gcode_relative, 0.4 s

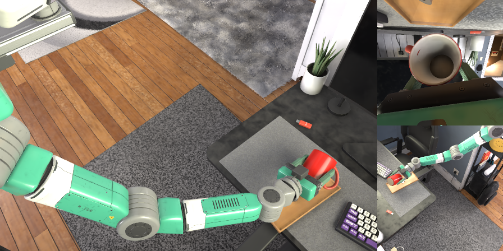R 678 -339 113, 98 -1 -18, -4 97 -26, 76. Base. Camera 121 -469 947, 34 48 -81, 78 -62 -4

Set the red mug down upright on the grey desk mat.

G91 G1 X-7.4 Y41.9 Z9.9 A-21.2 B13.8 C9.0 S66.3
